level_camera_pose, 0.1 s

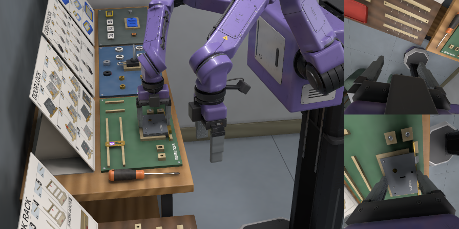R -71 965 1572, 0 100 0, 99 0 12, 77. L 75 750 1115, 0 100 0, -27 0 96, 94. Base. Camera 993, -1 51 86, 100 1 0
R482741643500600500599500512077 L519688529500600500473500596094 B500500500

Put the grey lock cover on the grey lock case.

R482741643500600500599500512092
